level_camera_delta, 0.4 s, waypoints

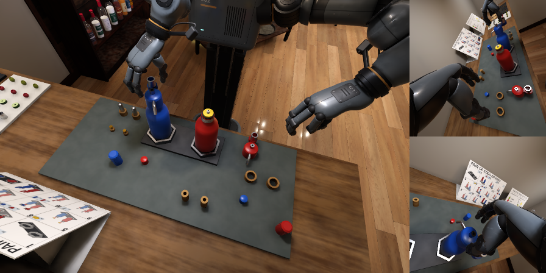R -142 421 458, 0 100 0, -76 0 -65, 66, tips 16 5 123, 27 88 124, 6 88 125, -13 40 67. L 270 396 307, 0 100 0, 97 0 24, 68, tips 16 -4 123, 27 -89 124, 6 -89 125, -13 -41 66. Base. Camera 704, 3 83 55, 100 -4 0

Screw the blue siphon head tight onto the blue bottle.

R500499502500403499501t501500500i500500500m500501500r500500500 L500500500500500500501t500500500i500500500m500500500r500500500 B500500500
